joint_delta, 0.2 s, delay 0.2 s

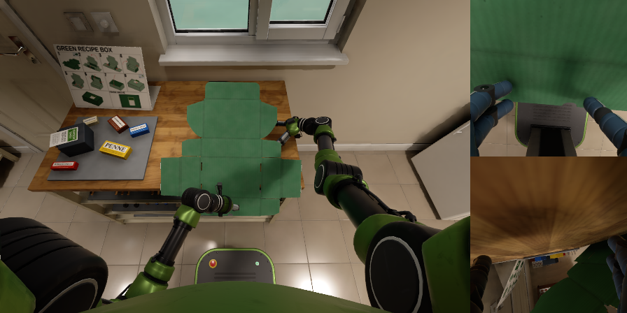R joints 15 36 35 70 -61 155, 673 -168 852, -11 86 -50, -99 -7 10, 126, tips 0 -75 146, 12 74 147, -12 74 147. L joints -24 -21 114 35 -72 105, 336 52 795, 14 0 -99, -1 -100 -1, 80, tips 0 49 146, 12 -48 146, -12 -47 147. Torso joints 658. Base. Head 0 60. Camera 100 -1 1647, 50 0 -87, 0 -100 0

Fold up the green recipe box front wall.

R424500497504535511500t500500500i500500500m500499500 L501500499502500498501t500500500i500501500m500500501 B500500500 E500500
